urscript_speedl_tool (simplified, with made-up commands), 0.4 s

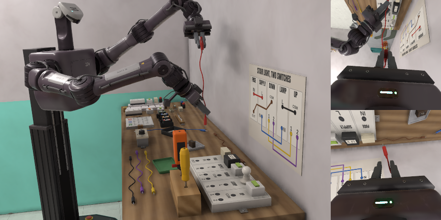R 144 321 1297, 61 74 30, -30 -13 94, 24. L 143 63 1361, 10 67 -73, 99 0 13, 10. Base. Camera 546, -1 23 97, 100 5 0

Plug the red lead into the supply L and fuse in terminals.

right: speedl(in_tool([0.001, -0.001, -0.001, 0.00, 0.00, 0.00]), a=5)
right: rq_move(200)
left: speedl(in_tool([0.000, 0.000, 0.000, 0.00, 0.00, 0.00]), a=5)
left: rq_move(255)
set_base([0.000, 0.000, 0.000])
